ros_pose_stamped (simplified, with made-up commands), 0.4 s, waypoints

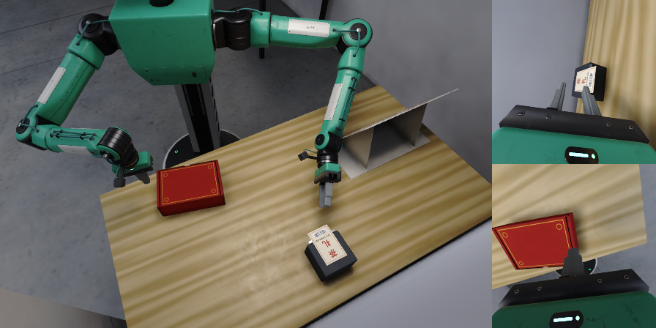R 535 -81 952, -2 10 -100, 18 -98 -10, 0. L 636 512 932, 94 -16 -30, -32 -13 -94, 32. Base. Camera 1037 275 1777, -56 -1 -83, 2 100 -3
right_pose: {position: {x: 0.5351, y: -0.0811, z: 0.9521}, orientation: {x: -0.995, y: -0.091, z: 0.004, w: 0.049}}
right_gripper: {position: 0.0000}
left_pose: {position: {x: 0.6355, y: 0.5119, z: 0.9319}, orientation: {x: -0.572, y: 0.566, z: -0.486, w: 0.341}}
left_gripper: {position: 0.0321}
base: {forward: 0.0000, left: 0.0000, turn_left: 0.000}

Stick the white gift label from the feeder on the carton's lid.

right_pose: {position: {x: 0.5354, y: -0.0811, z: 0.9517}, orientation: {x: -0.995, y: -0.091, z: 0.003, w: 0.051}}
left_pose: {position: {x: 0.6550, y: 0.5103, z: 0.8834}, orientation: {x: -0.530, y: 0.560, z: -0.510, w: 0.381}}
base: {forward: -0.0001, left: 0.0000, turn_left: 0.001}
